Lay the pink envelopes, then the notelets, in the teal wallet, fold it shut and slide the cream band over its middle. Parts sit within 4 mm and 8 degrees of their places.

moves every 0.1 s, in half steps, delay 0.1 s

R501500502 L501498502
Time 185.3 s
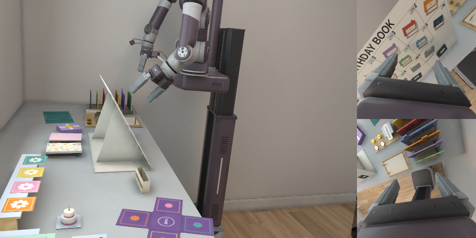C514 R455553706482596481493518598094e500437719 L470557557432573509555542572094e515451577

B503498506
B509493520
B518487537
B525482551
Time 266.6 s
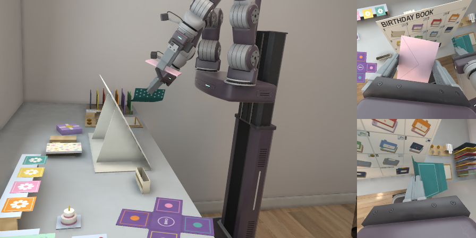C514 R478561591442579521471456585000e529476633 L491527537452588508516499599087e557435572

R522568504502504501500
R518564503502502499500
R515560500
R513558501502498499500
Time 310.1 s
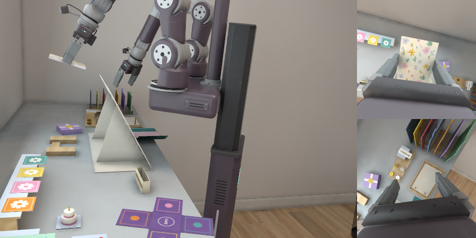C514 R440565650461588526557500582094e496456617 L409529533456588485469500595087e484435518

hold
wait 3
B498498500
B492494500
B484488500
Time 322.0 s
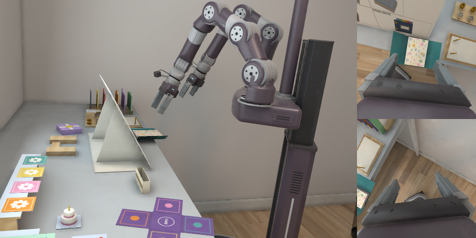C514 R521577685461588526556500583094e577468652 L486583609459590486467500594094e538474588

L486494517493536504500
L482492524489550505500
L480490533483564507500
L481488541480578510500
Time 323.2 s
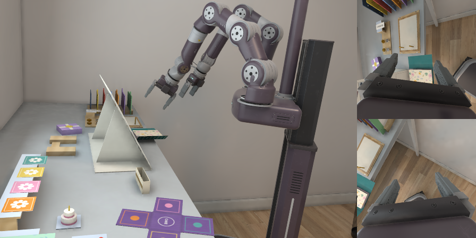C514 R521577685461588526556500583094e577468652 L483579636453583530585551489094e538475589

L553516510440652532500
L552520491439652534500
L546522472437652535500
L535522457437650533500
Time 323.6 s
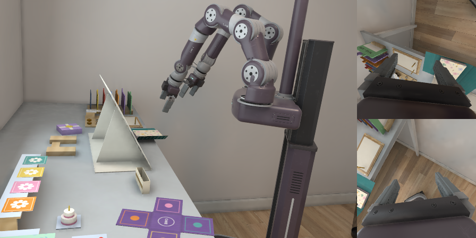C514 R521577685461588526556500583094e577468652 L494583638471589534504537407094e540477587

L521520444435646529500
L506516436437640526500
L493508433437632526500e503504497
L481500433436624525500
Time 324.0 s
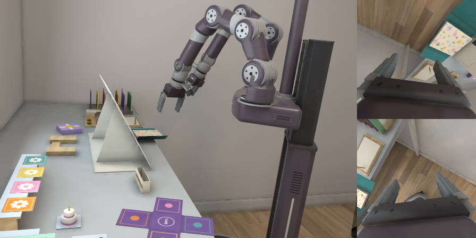C514 R521577685461588526556500583094e577468652 L499588627480597516412489453094e540477587

L470492438438614522500
L462486446439602520500
L460482453443590519500
L458478462449578517500
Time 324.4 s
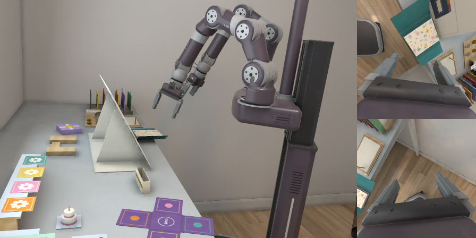C514 R521577685461588526556500583094e577468652 L493587614468595494415474546094e541478586

L463476471454566513500
L469478478462552511500
L475482484470540511500
L480486489477528509500
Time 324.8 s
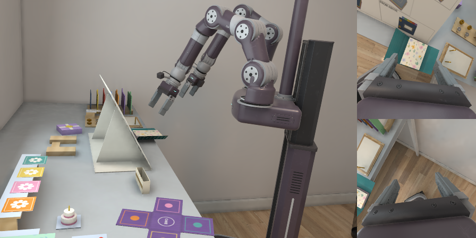C514 R521577685461588526556500583094e577468652 L484583608453587483453492588094e541478587

L490490495487516506500
L497494497
L501498498500500500500
L501498498
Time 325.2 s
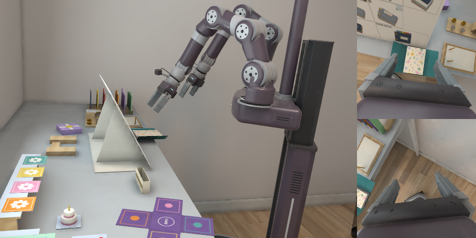C514 R521577685461588526556500583094e577468652 L481581607447583481467500594094e541478587

hold
R501498498500500500460 L501498498500500500460
R500500500502498499460 L499502498500500500460
R501500502504496499460 L497506497500500500460
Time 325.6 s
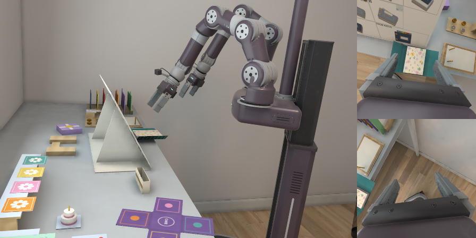C514 R521577685461588526556500583086e577468652 L481581607448583481466500594077e541478587

R496504509510490497478 L488518495500500500460
R494508514517484495500 L479528493500500500460
R492512521523480491500 L473538491501500502460
R488512524524476491500 L468544489
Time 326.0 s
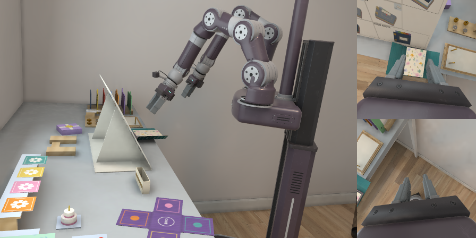C514 R520578687461587529550493586033e575469653 L478585606448583481466501594054e538481588

R489514526526474490500 L468542490501500502475
R489514526527474492500 L473536491
R486512525527474492500 L484524494
R485512521527474492500 L493512496
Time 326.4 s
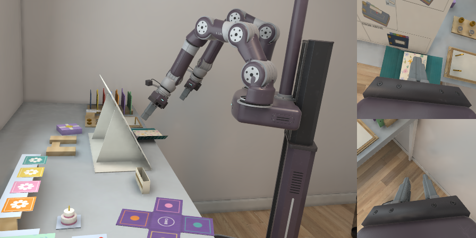C514 R517581693461584538532473591033e571474655 L471594604447583480466500594000e532490589

R481512514526474495500
R478512510526472495500
R475510507526472497500
R473508506524472497500
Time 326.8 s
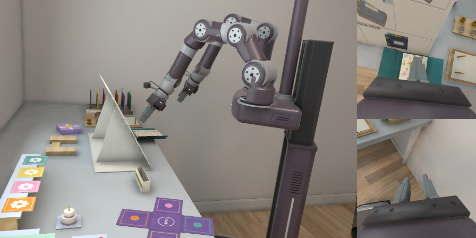C514 R512584697456578545511455588033e567479656 L470596604447583481466500594000e531491589

R472508504524470497500
R471510502524470497500
R472510496523470500500
R470510490521470500500
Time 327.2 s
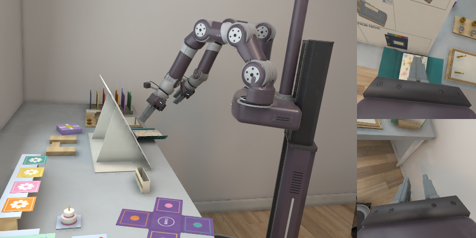C514 R505587698448570548491439579033e564485657 L470596604447583481466500594000e531491589

R468512484521468502500
R469512478520468503500
R468512476520468503500
R468512476520468503500
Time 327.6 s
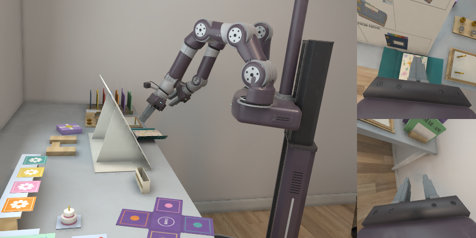C514 R498590695436562545475428564033e562491657 L470596604447583481466500594000e531491589

R471512471520466505500
R472510467519466507500
R474512460517466508500
R478512452515466508500
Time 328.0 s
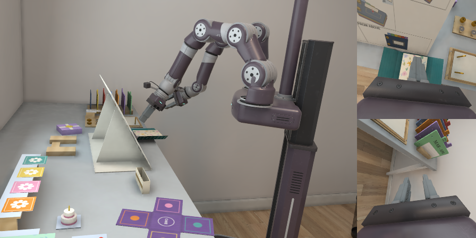C514 R491593689424554536463418545033e559498658 L470596604447583481466500594000e531491589

R481512447513466509500
R481512447513466511500
R482512445513466511500
R485514442512464511500e479532508
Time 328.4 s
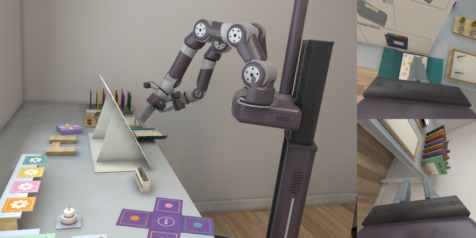C514 R486596679414545521460412526033e557504658 L470596604447583481466500594000e531491589

R492512438510464514500e478530510
R500510434508466514500e487534506 Le498502501
R504508428504466515500
R508508425505464517500
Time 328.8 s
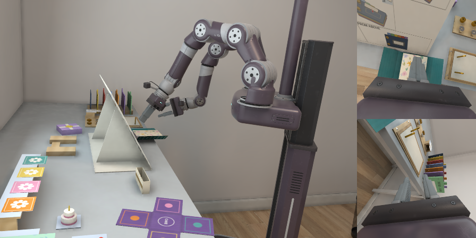C514 R484599666407536501464407509033e553511659 L470596604447583481466500594000e531491589

R514508425503464518500
R518506426503466518500
R525502426499466519500
R533498426497466520500e489536505
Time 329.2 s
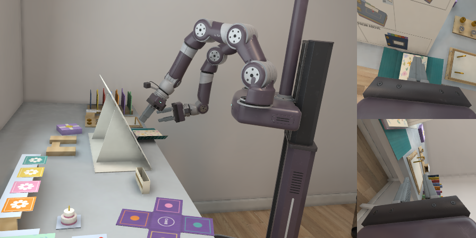C514 R486601650406524478475403498033e552519659 L470596604447583481466500594000e531491589

R539496426495468520500
R544496427493468521500
R541496434493470519500
R538496443494474516500
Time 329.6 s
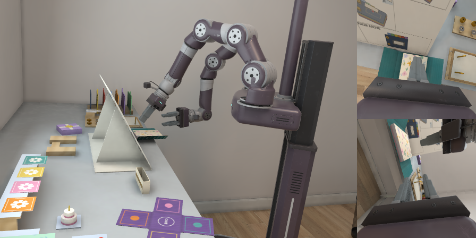C514 R493600636410512458489401497033e551527659 L470596604447583481466500594000e531491589

R524496462495482512500
R512496478498490507500
R505498490
hold
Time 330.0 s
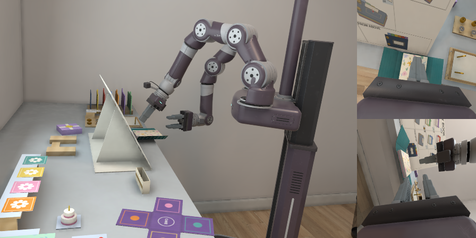C514 R499600626418500443500400500033e551531658 L470596604447583481466500594000e531491589

R502498499
hold
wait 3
R504506486500498500530 L498506499501500498500
R506516471500496500500 L491514498503500495500
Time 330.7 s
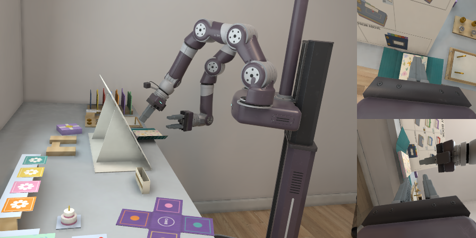C514 R499600625418500443500400500034e551532658 L470596604447583481466500594000e531491589

R512532447500492500500 L483528499504500493500
R517546422500488500500 L479542498504500491500
R520554409500488500500 L479542500504502491500
R521558407500486500500 L485534500
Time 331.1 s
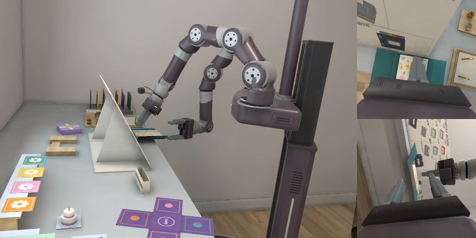C514 R502608612422500438500400500063e549538651 L466603604453586483466500594000e526496589

R525558405500486500500 L495524497501500498500
R522556408500486500500 L501516498
R513548415502484499500 L504508499
R501538425502482499500 L504504499
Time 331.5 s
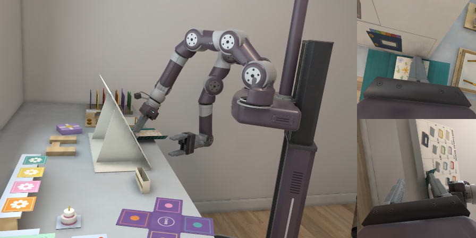C514 R506621593429499430500400500063e549552636 L465608604454587483466500594000e523501589

R480524443502488499500e502526472 Le496504501
R462510461499492498500
R466502476
R478500488
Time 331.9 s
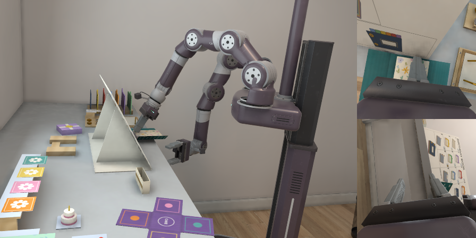C514 R501625581435499424500400501063e549558629 L465608604454587484466500594000e523501589

R490498495502500499500
hold
hold
hold
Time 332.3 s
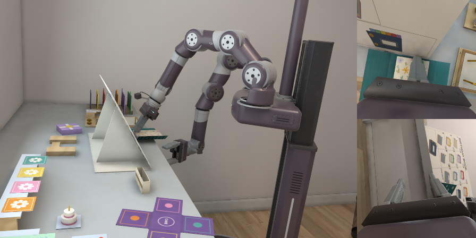C514 R499625580435500424500400500063e549558628 L465608604454587484466500594000e523501589

hold
hold
R501500502
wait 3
R502490499
R502482499
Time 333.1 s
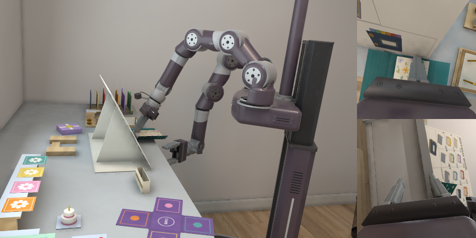C514 R499625581435500424500400500063e549558628 L465608604454587484466500594000e523501589

R500468500
R497454505500502500500
R492450517500506500500
R489452528498508501500
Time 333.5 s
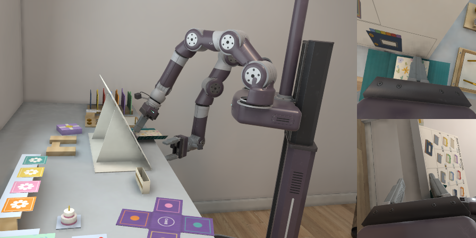C514 R498619581435501424499400500063e547551628 L465608604454587484466500594000e523501589

R487456535499510502500
R486460537501512502500
R483468542500514500500
R484476544500516500500
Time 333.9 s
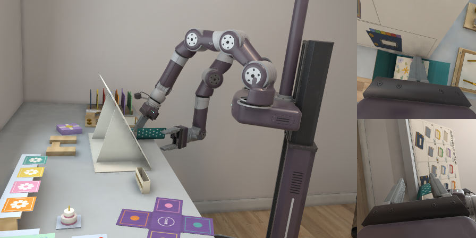C514 R496609588429500430500400500063e546542631 L465608604454587484466500594000e523501589

R482484545498516501500
R482492545498516501500
R485502542501514502500
R487508535501512502495
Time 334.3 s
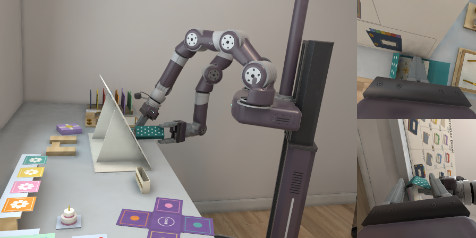C514 R492606598421500438500400500063e546538635 L465608604454587484466500594000e523501589

R491510526500508500500
R495510518500504500490
R498508513500502500500
R498508509500500500490
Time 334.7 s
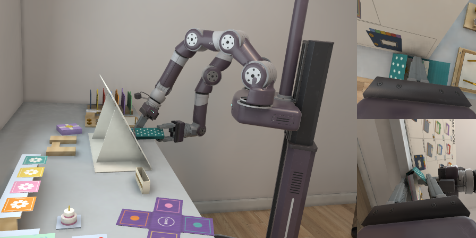C514 R489608604418500443500400500051e546541638 L465608604454587484466500594000e523501589

R498506507
R498504509500500500490
R498502509
R498500507500500500491
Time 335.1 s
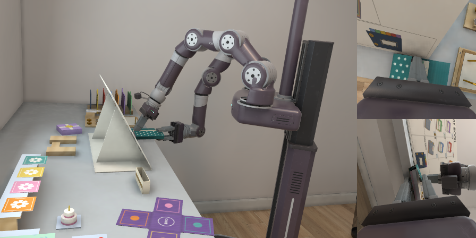C514 R489610606418500443500400500031e546543640 L465608604454587484466500594000e523501589

R499498504
R499498504
hold
hold
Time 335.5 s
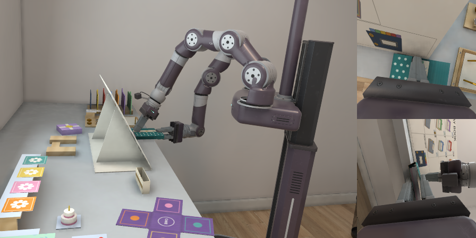C514 R488610608418500443500400500022e546543641 L465608604454587484466500594000e523501589

R500498500500500500490
hold
L504504499
hold
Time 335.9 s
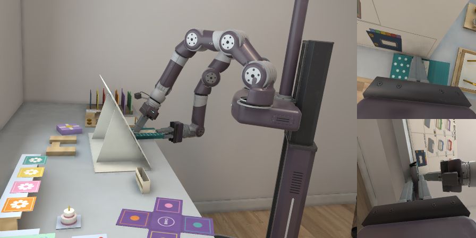C514 R488610608418500443500400501015e546543641 L465608604454587484466500594000e523501589

hold
L504498499
L505490496
L507486488
L510486476
L510498476
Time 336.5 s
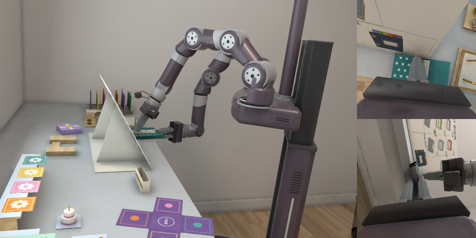C514 R488610608418500443500400501014e546543641 L465607603454587484466500594000e523499588

R502500499502500499506 L508510483
L505512490500498500500
L503506495
R499498504
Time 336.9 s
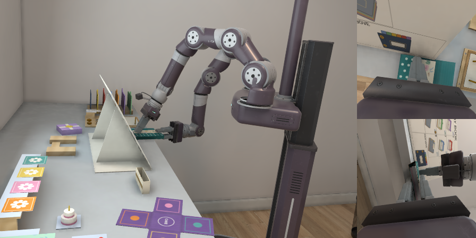C514 R488610608418500443500400500020e546542641 L466608600454587484466500594000e523499587

R497500511
R493500527
R488500539
R493500527
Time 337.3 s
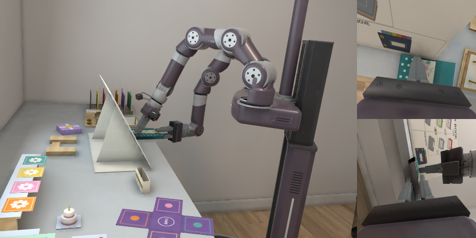C514 R487610611418500443500400500020e545543644 L467608599454587484466500594000e523499587

hold
R500498500
hold
hold
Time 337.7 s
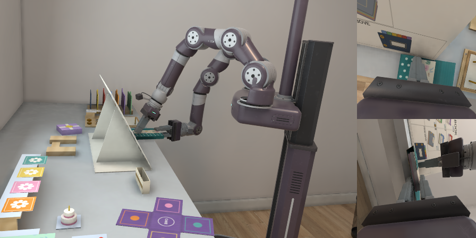C514 R486610615418500443500400500020e545543647 L467608599454587483466500594000e523499587

R501498498500502500495
hold
hold
R502498499500500500495
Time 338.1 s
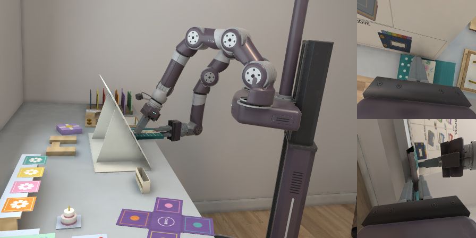C514 R486610615417500444500400500015e545543646 L467608599454587483466500594000e523499587

hold
R502498499500500500496
hold
R502498499501500502496
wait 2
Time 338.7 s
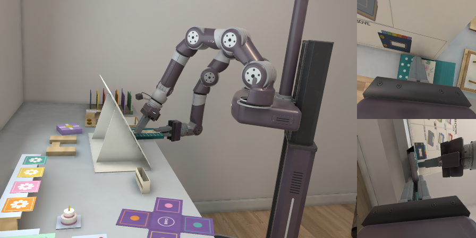C514 R486610615417500444500400500013e545543646 L467608599454587483466500594000e523499587

hold
R500498500500498500504
hold
R502498499
hold
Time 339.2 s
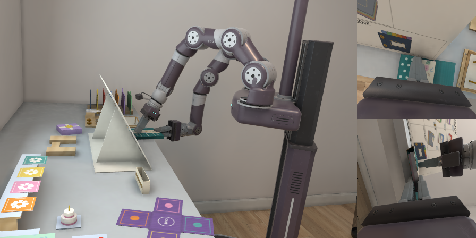C514 R485610615418500443500400500012e545543647 L466608599454587483466500594000e523499587

hold
hold
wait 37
R501496498
hold
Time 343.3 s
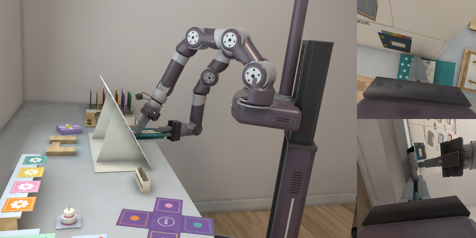C514 R486610615418500443500400500012e545543647 L467608599454587483466500594000e523499587

hold
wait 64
L502504501
L501504504
L500504506
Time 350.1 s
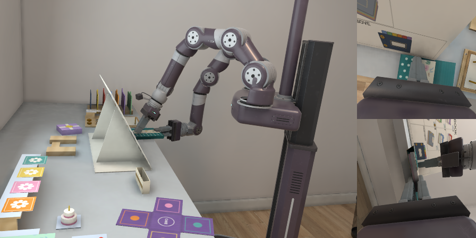C514 R486610615418500443500400500012e545543647 L467608599454587483466500594000e523499587

L498504509
L498504509
hold
L499504504
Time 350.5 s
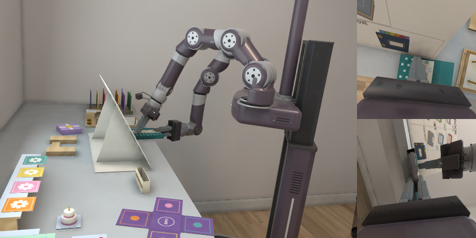C514 R486610615418500443500400500012e545543647 L466608601454587483465500594000e523500588

hold
hold
hold
hold
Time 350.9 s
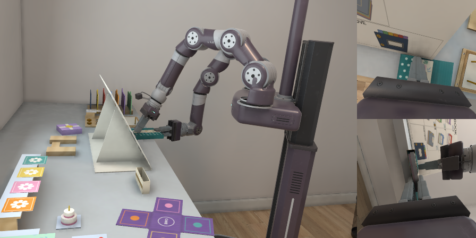C514 R486610615418500443500400500012e545543647 L466608601454587483465500594000e523500588

hold
hold
hold
hold
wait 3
